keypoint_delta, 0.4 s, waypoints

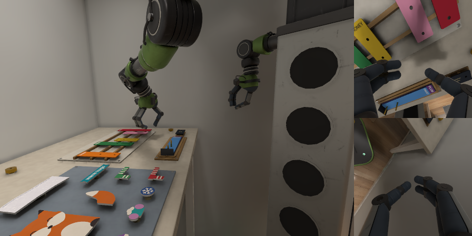R 265 85 816, -31 85 43, -49 -53 69, 6, tips 0 -13 146, 12 11 147, -12 11 147. L -124 169 764, 1 100 -1, 70 0 71, 43, tips 0 31 129, 12 -30 131, -12 -30 131. Base. Camera 218, -1 17 99, 100 3 0

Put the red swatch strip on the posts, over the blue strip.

R500500500497497504502502498t500500500i500499498m500499498 L441510604467500519529500485t500500500i500500500m500500500 B500500500
